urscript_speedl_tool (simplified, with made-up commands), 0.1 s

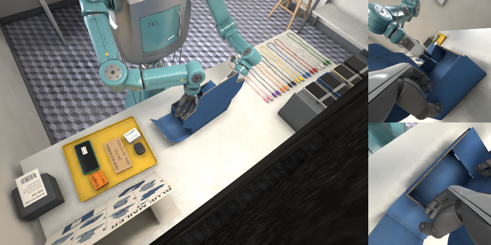R 30 811 499, -50 68 -53, 60 72 36, 19, tips 15 29 124, 21 63 125, 4 63 125. L 228 829 614, -9 94 -32, 75 27 60, 37, tips 15 -22 124, 21 -74 125, 3 -73 126. Base. Camera 890, 5 87 50, 100 -6 0

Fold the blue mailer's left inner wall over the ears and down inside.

right: speedl(in_tool([0.000, 0.000, 0.000, 0.00, 0.00, 0.00]), a=5)
right: rq_move(149)
right: set_thumb([0.000, 0.000, 0.000])
right: set_index([0.000, 0.000, 0.000])
right: set_middle([0.000, 0.000, 0.000])
left: speedl(in_tool([-0.010, -0.016, -0.038, 0.00, 0.00, 0.00]), a=5)
left: rq_move(178)
left: set_thumb([0.000, 0.000, 0.000])
left: set_index([0.000, 0.000, 0.000])
left: set_middle([0.000, 0.000, 0.000])
set_base([0.000, 0.000, 0.00])
